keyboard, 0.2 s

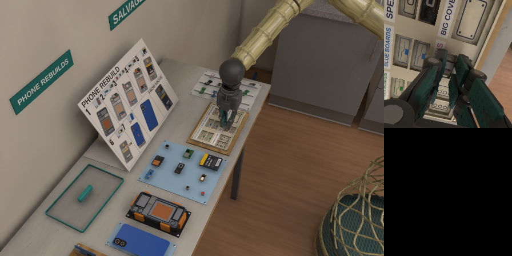R 134 1008 1055, 0 100 0, 92 0 -40, 15. Base. Camera 1904, 0 70 71, 100 0 0

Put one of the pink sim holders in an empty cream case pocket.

> f6 s1 x4
